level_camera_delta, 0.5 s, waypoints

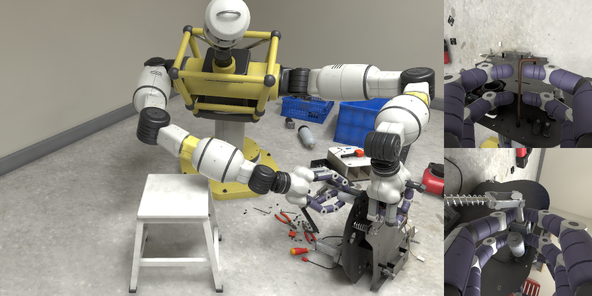R 474 874 1226, 94 29 20, 23 -93 30, 12, tips 30 -15 234, 29 22 234, -29 28 234, -29 -32 234. L 624 845 1060, 39 90 18, -60 40 -70, 15, tips 30 21 211, 29 -21 211, -29 -20 210, -29 21 210. Camera 1221, 1 49 87, 100 -2 0

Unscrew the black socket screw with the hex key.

R499500499500499502488t500520491i499454473m499468488r499538484 L494501494448512553500t500500500i500500500m500500500r500499501
